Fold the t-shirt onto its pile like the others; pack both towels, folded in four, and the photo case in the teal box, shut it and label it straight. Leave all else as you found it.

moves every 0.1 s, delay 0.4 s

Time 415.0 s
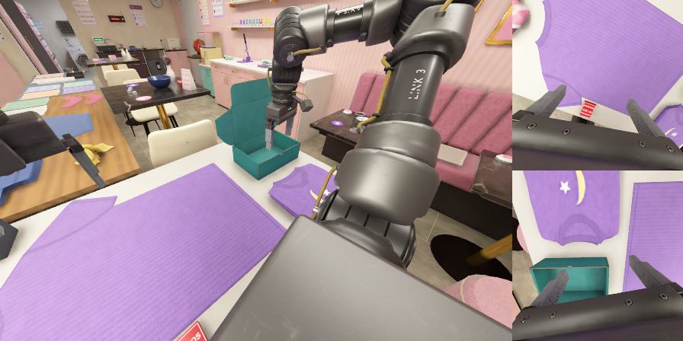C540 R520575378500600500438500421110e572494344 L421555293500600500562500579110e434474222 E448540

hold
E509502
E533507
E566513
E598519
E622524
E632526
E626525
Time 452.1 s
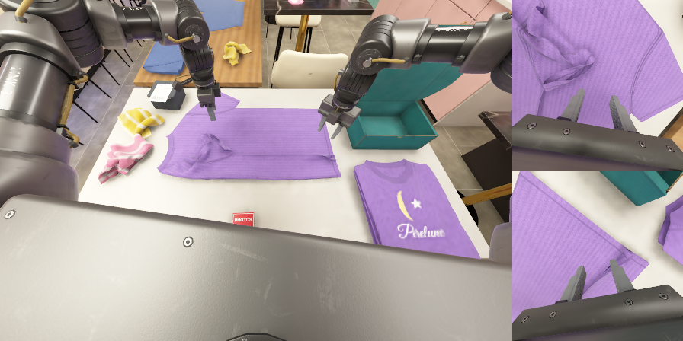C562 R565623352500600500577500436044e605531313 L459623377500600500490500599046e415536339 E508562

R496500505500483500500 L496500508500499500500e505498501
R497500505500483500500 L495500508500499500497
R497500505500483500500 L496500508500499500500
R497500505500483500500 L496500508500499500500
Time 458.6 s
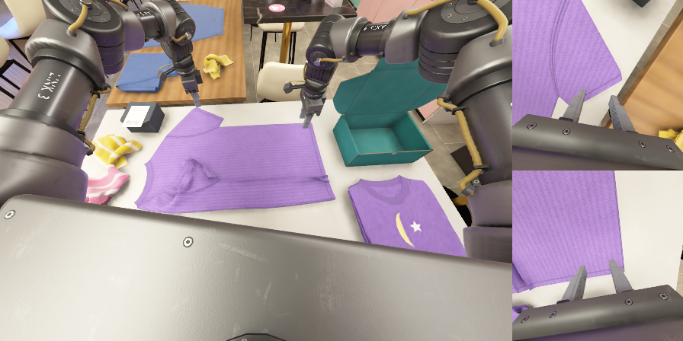C562 R547628370500600500493500600041e576532321 L439627400500600500473500596043e424540341 E508562

R510522521501500494500e475533506 L484523507
R509522519500500494500e474533505 L486522508
R508520513500500495500e476527503 L491520506500500500500
R505518508501500497500 L494519503
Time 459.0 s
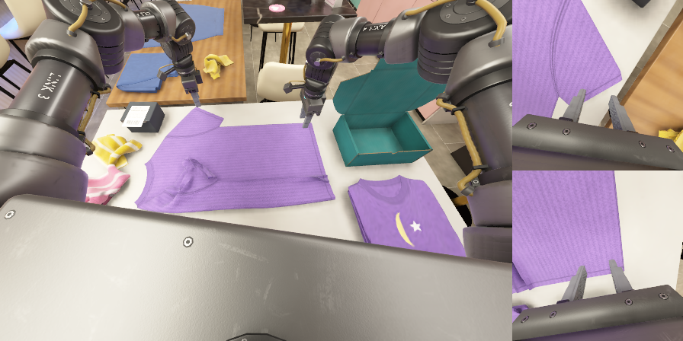C562 R548629371501600500493500600041e575533322 L438628400500600500473500596043e424541341 E508562

R503514504 L497514502
R501515501 L499515499
R500512501 L500512500
R500510501 L500511500
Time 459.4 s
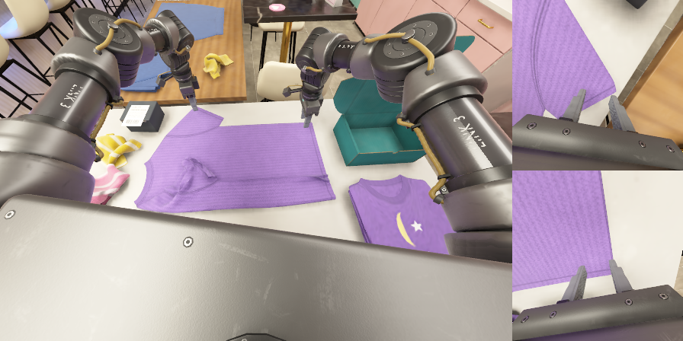C563 R552636378509600500493501600041e565544323 L432637402500600500473500596043e428549342 E508562

R500508500 L500508500
R500506499 L500505500
R500503499 L500504500
R500503499500500500497
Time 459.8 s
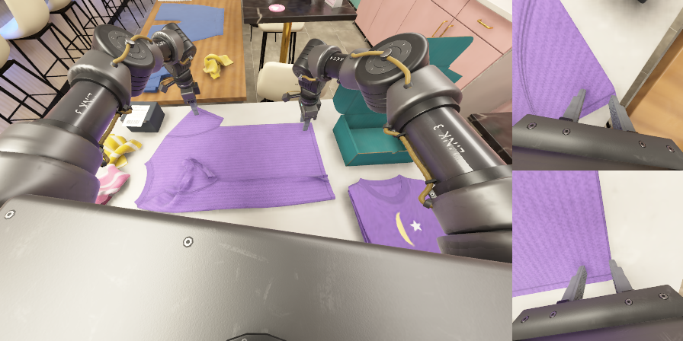C562 R552643380510599501493500600041e562550323 L431643403500600500473500596043e430554342 E508562

R500503500 L500503500
hold
hold
hold
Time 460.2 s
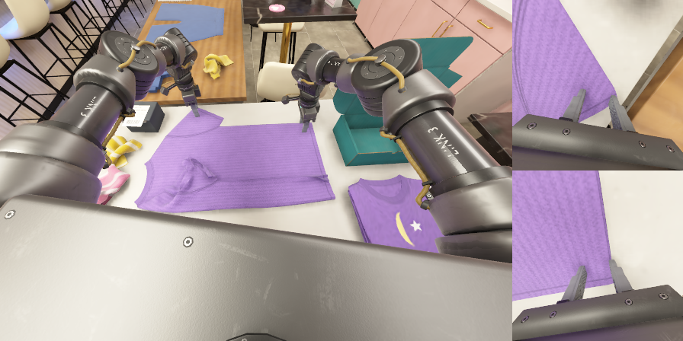C562 R552645380510599501493500600041e561552324 L431645403500600500473500596043e431557342 E508562

hold
R500503500500500500495 L501503498499500500493
R500503499500500500490 L501503497499500500490
R500503497 L501503496
R500503497500500500490 L501503496500500500490
R500503497 L501503496
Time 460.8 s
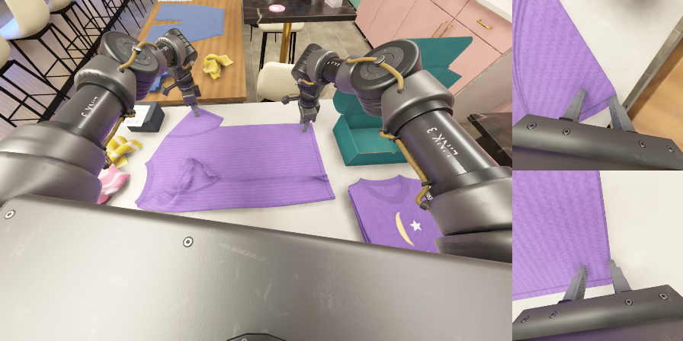C562 R552645380510599500493500600038e561552324 L431645404500600500473500596043e431557342 E508562

R500503497500500500493 L501503496500500500493
R500503497 L501503496
R501503497500500500495 L501503496499500500494
R501503496 L501503496
